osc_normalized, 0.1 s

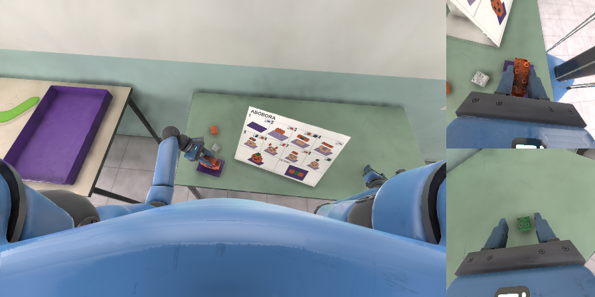R 345 -726 59, 60 -52 -62, -66 -75 0, 56. L 393 64 92, -21 -67 -71, -95 30 0, 31. Base. Camera 90 0 891, 41 0 -91, 0 -100 0

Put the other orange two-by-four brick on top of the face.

[0.000, 0.000, 0.000, 0.000, 0.000, 0.000, -0.19, 0.000, -0.006, -0.032, 0.003, 0.006, -0.003, 1.00, 0.000, 0.000, 0.000]
